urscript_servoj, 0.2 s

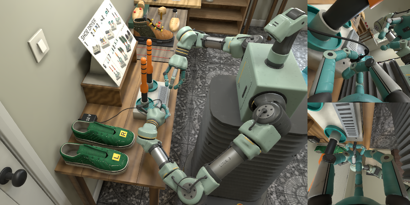R joints 65 38 -47 133 -130 106 87, 408 -62 182, 19 56 -80, -84 52 17, 31, tips 0 -23 147, 20 12 146, -20 12 146. L joints 49 39 -61 99 -63 58 -91, 446 -3 107, -14 -97 -18, -3 -17 98, 19, tips 0 -28 100, 12 -4 133, -12 -3 133. Torso joints 266. Base. Camera 369 772 951, 10 -67 -73, -99 -15 1
servoj([1.1311, 0.6694, -0.8129, 2.3216, -2.2762, 1.8522, 1.5129]) # right
rq_move(199) # right
set_thumb([0.000, -0.023, 0.147]) # right
set_index([0.020, 0.012, 0.146]) # right
set_middle([-0.020, 0.012, 0.146]) # right
servoj([0.8561, 0.6773, -1.0679, 1.7199, -1.1071, 1.0118, -1.5836]) # left
rq_move(221) # left
set_thumb([0.000, -0.028, 0.100]) # left
set_index([0.012, -0.004, 0.133]) # left
set_middle([-0.012, -0.003, 0.133]) # left
set_torso([0.266])
set_base([0.000, 0.000, 0.0000])

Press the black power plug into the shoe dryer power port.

set_thumb([0.000, -0.024, 0.147]) # right
set_index([0.021, 0.012, 0.146]) # right
servoj([0.8538, 0.6759, -1.0691, 1.7154, -1.1083, 1.0133, -1.5873]) # left
rq_move(247) # left
set_index([0.002, -0.001, 0.126]) # left
set_middle([-0.001, -0.002, 0.127]) # left
set_base([0.000, 0.000, 0.0001])
